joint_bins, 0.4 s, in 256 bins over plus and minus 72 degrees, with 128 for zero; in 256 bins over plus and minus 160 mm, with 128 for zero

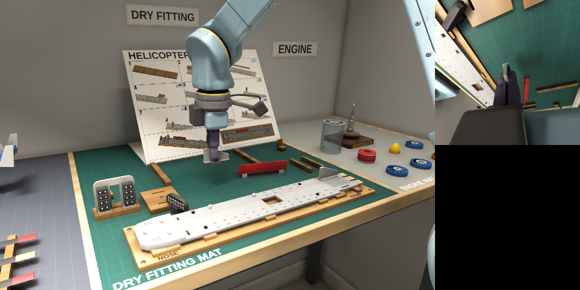R joints 21 27 35 112 -35 55 -73, 512 46 82, 0 0 -100, 99 -12 0, 2. Torso joints 430. Camera 15 300 287, 84 -44 -32, -47 -88 1

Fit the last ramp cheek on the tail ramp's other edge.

156 116 131 147 136 117 101 0 128
